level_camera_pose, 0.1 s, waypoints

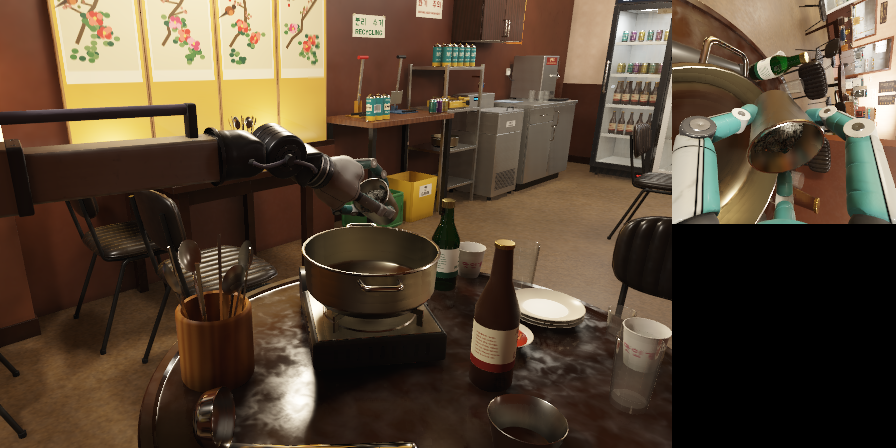R 78 250 910, 68 48 56, 72 -58 -38, 54, tips 0 -40 146, 27 18 145, -28 17 145. Camera 513, 0 31 95, 100 0 0
R520563477568548556572442462054t500500500i500500500m500500500

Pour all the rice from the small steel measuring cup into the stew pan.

R520562477566547558574447458039t500532487i467479481m533480480
